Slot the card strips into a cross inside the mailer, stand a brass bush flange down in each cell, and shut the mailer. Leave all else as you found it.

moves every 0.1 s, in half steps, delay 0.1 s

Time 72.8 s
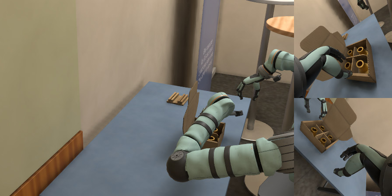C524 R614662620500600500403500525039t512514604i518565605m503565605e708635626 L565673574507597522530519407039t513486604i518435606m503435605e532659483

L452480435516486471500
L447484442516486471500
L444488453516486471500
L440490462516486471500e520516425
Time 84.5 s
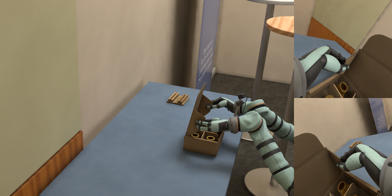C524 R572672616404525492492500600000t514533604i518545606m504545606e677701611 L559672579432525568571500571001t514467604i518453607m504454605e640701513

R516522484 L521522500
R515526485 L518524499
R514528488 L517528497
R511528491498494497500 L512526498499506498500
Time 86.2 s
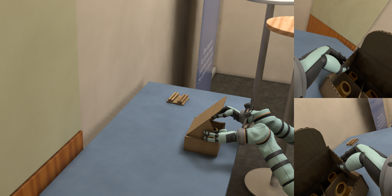C524 R579681614404525491490499600000t513532604i518544606m502544605e686705612 L567681575435526572574500567006t513470604i519451607m504452606e647705504

R500502496499504498500 L549482461498502501500t500505500i499494499m500494500e531510469
L528472452488510502500t500511500i499487500m500489500e503504452
L501462449480520504500t500516500i499485499m500487500
R498502497499498498500 L484454454475524505500t500518500i500484499m500486500
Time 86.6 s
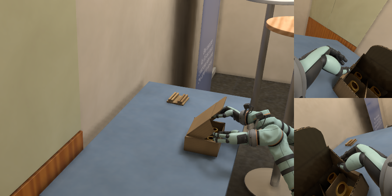C524 R579681614403525494494500600000t513533604i518544606m502544605e685705610 L575677566439530573578505563022t513478605i518443606m504444606e651707496

L480446468473526506500t500512500i500489499m500488500
L479440487474526507500t500506500e424466467
L477438504474524507500e417458482
L472434516473524506500e416450501
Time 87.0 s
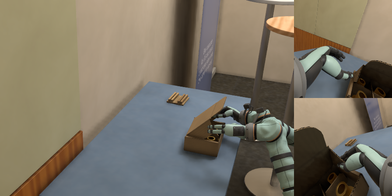C524 R579681614403525495494500600000t513533604i518544606m502544605e685705610 L570666561452542577588519544049t512492605i518430605m504430606e638702486

L471432523473524506500e416444510
L473434526473524506500e419440511
L476438527473524506500e423436510
L483448532474524507500
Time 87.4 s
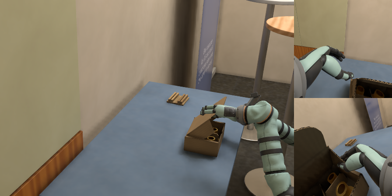C524 R579681614403525495494500600000t513533604i518544606m502544605e685705610 L564652566464556574593530523050t512492605i518429605m504430606e620690488

L493460541474526507500
Rt502524489m502492496 L506476552475526505500
L514490558475524505500
L522500564474524507500
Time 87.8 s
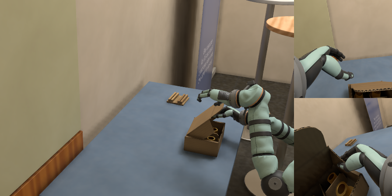C524 R579681614403525495494500600000t513533604i518544606m503544605e685705610 L564646576475569568593536498050t512492605i518429605m504430606e608677492

L523504563476524506500
L520506557480520504500
L518504549481518503500
L515502535486514503500
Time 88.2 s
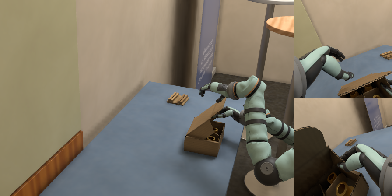C524 R579681614403525495494500600000t513533604i518544606m504544605e685705609 L568648589482579558589538476050t512492605i518429605m504430606e603671500

L511502524492510502500
L507498512496504500500
hold
L502498499
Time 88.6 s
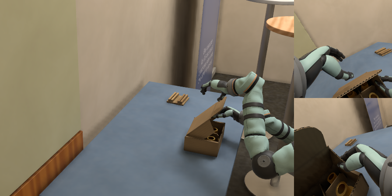C524 R579681614403525495495500600000t513533604i518544606m504544605e685705609 L570648594484583554587537469050t512492605i518429605m504430606e602667504

hold
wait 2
L513508495500498500500
L526522490500496500500
L534532488
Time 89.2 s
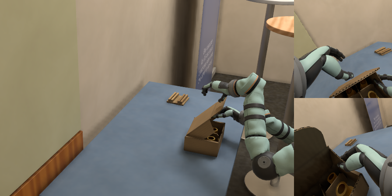C524 R579681614403525495494500600000t513533604i518544606m504544605e685705609 L572650593484583554588537470050t512492605i518429605m504430606e602668504

L534538488
L526546493e517530477
L514554497500500500500e517528477
L497554502t499505500e516524480
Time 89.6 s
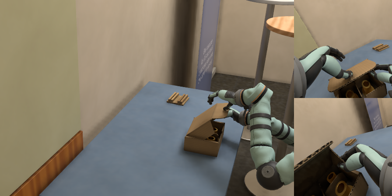C524 R578682614403525495494500600000t512533604i518544606m504544605e685705609 L578659591483583554588537470046t513488604i518429605m504430606e606675500

Rt504523489m500491495 L483550507t499506500e512514484
R501498497 L477540508498500497500t499506500
L475528509498500492500t499505500
R501498497 L483514507494500485500t498503500
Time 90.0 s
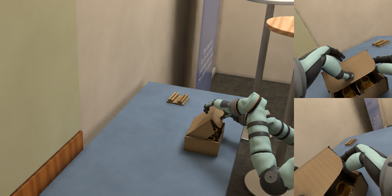C524 R578682614403525495494500600000t513533604i518544606m503544605e685705610 L574669592485583553589535470052t514494604i518429605m504430606e608678497

L494506501493500479500t498501500
L498502501494500481500t498500500
L500500500495500487500t498498500
L499498498498500492500t498497500
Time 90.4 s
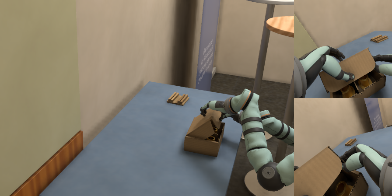C524 R578682614403525494494500600000t513533604i518544606m503544605e685705610 L573671593497587549593521469054t513496604i518429605m504430606e607676500

Lt498497500
L502498499t498496500
L502498499t497495500
Rt503518492i498485493m500494497 L502498499500500500500
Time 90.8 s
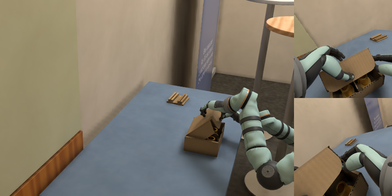C524 R578682614403525494494500600000t513533604i518544606m503544605e685705610 L573671593499587549593518469053t513495604i518429605m504430606e606675501

Rt501506498i499495498m500498499 L501506497497498495500t498495500
R505498497t500499500i499500500m500501500 L501512497496498489500t498495500
R517498493i499501500m500502500 L501508497497500490500t498495500
R529500491t500499500i500501500m500502500e521508504
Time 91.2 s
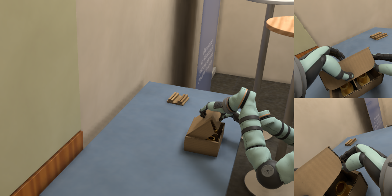C524 R579682613403526494494500600002t513531604i518546606m503545605e686705609 L573672593504588547594512469052t513493604i518429605m504428606e606675501

R544500489t500498500i500501499m500502500e533512502
R553500493t500494500i500508500m500506500e543512499 Lm499502499
R554490518t500491500i500509499m500508500e544510512 L502500499t497495500m499503499
R547482547t500495500e537506530
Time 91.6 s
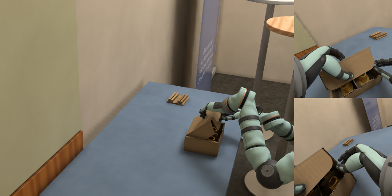C524 R589682612404526493493500600010t513527604i518550606m503550605e693707609 L573672592504588547594512469052t513492605i518429605m504427605e606675501

R540480564t500499500e531502540 Lm499504500
R535478567i500501500e527500540 L502502499m499505500
R529478560e522498536 L503508498501500506500m499505500
R524482548e517498530 L505514497502500512500
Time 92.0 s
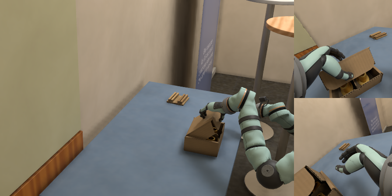C524 R597678626404526493493500600018t513524604i518555605m503555605e701708617 L573673593504588547594512469051t512492605i518429605m504427605e606675501

R518486536e513498523 L507520496504500516500t499497500i500501500m499502500
R512490525 L507526496506500519500t500494500i499504500m500502500
R507492512 L509528495509500525500t501492500i499505500
L512528493510500526500t500493500
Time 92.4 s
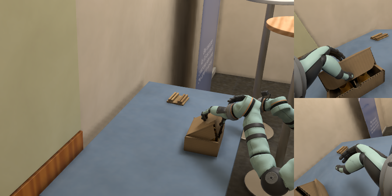C524 R601676633404526493493500600018t513524604i518555605m503555605e704708622 L574677592491586550592527470050t513493605i518432605m504428605e609680498

L513524495509500525500
L511520496507500521500
L510514497504500516500t499497500i500501500
L508510498504500511500t499498500i501500500m500502500
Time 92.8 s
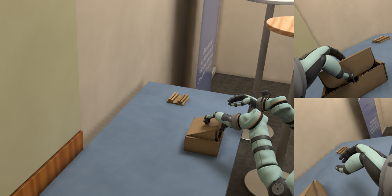C524 R601675634404526493493500600018t513524604i518555605m503555605e704708622 L576681591477580555585544472048t513491605i517433605m504427605e615686493

Lt499499500i500499500
L502500499501500502500t499500500
Lt499498500i500501500m500503500
Lt499494500i500503500m500504500
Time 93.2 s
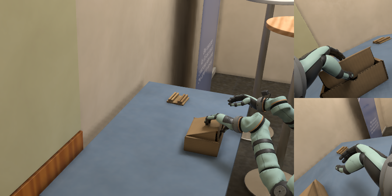C524 R601675633404526493493500600018t513524604i518555605m503555605e704708622 L577682591473578556583548473051t513492605i518431605m504427605e617688491

hold
L502500499t498494499
R500498500 Lm500505499
R498500501 Lm499504499
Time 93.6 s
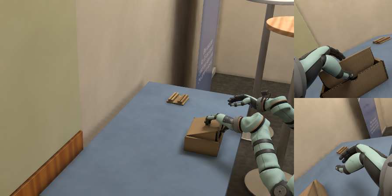C524 R601675633404526493493500600018t513524604i518555605m503555605e704708622 L577682591473578556583548473049t513491605i518432606m504427605e617688491

Lt499496500
Lt499498500i500501500m500503500
L502498499i500500499
Lt499499500i500499500m500502500
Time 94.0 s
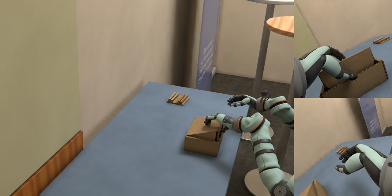C524 R600676634404526493493500600018t513524604i518555605m503555605e704708623 L577682591473578557583548473050t513491605i518432606m504427605e617688491

hold
Lt499499500
Lt499498500i500501500m500503500
Rt500496500i500503500m500504500 Lt499496500i500502500m500504500
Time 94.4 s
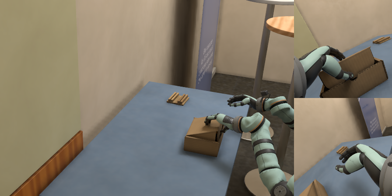C524 R601676634404526493493500600018t513524604i518555605m503555605e704708623 L577682591473578556584548473051t513493605i518431605m504426605e617688491

Rt500490500i500509500m500509500 L500498500499500494500t498495500i500503500
Rt500487500i500512500m500513500 L502496499496500489500e487488505
L502496499495500482500i500501500
L502496499492500477500t499496500m499504500
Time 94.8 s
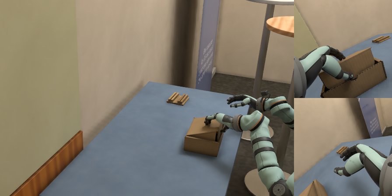C524 R601676634404526493493500600038t513514604i518565605m503565605e704708623 L577682591478581555586542472051t512492605i518432606m504426605e616687492

L504496500491500471500t501496500
L504496500489500467500m499504500
L503498498490502469500t501499500i500499500
L505502497492502473500i500498500
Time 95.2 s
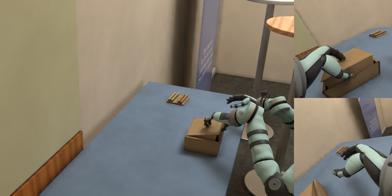C524 R600676634404526493493500600045t513511604i518568605m503568605e704708623 L578682591497587549593520470047t512489605i518433605m504426605e613684496

L506504499493500479500
L506508499494500485500t500503500i500497500
L505512497497500490500m500504500
L505514497497498495500
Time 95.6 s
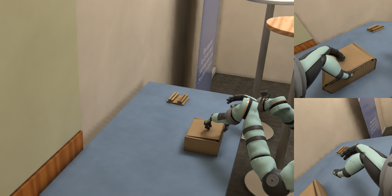C524 R600676634404526493493500600045t513511604i518568605m503568605e704708622 L579684591510589545595505468050t512491605i518430606m504427605e611682499

Lm499505500
L502502499
hold
Lm499504500
L502498499
L502484499
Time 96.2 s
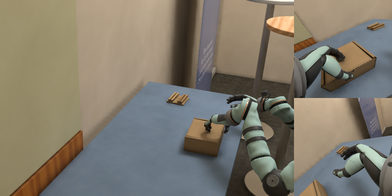C524 R601676634404526493493500600045t513511604i518568605m503568605e704708622 L579685590511589544595504469051t512492605i518429605m504428605e611682499

L503464496
L499444487m500499500
L496436472
L494440448m500498500
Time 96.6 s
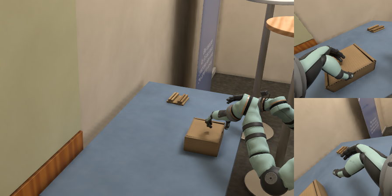C524 R600676634404526493493500600045t513511604i518568605m503568605e704708623 L579679589511589544595504469049t512492605i518429605m503432605e609680500

L491450427
L490460425
L491470434
L493476451
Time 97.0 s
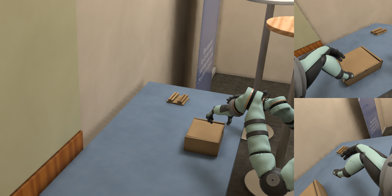C524 R600676634404526493493500600045t513511604i518568605m503568605e704708623 L577668576511589544595504469050t512492605i518429605m503430605e606675491

L495482466
L499490482
hold
hold
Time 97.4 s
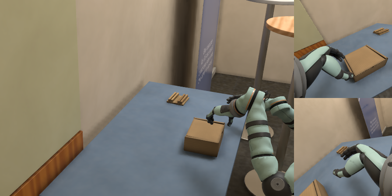C524 R600676634404526493493500600045t513511604i518568605m503568605e704708623 L576665568511589544595504469050t512492605i518429605m503430605e606673484

hold
hold
hold
hold
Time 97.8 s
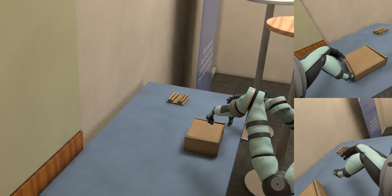C524 R600676634404526493493500600045t513511604i518568605m503568605e704708623 L576665568511589544595504469050t512492605i518429605m503430605e606673484

hold
hold
hold
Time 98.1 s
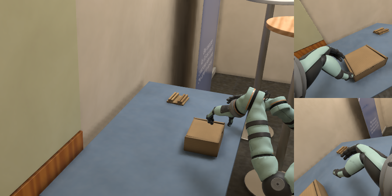C524 R600676634404526493493500600045t513511604i518568605m503568605e704708623 L576665568511589544595504469050t512492605i518429605m503430605e606673484

hold
hold
hold
hold
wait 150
done
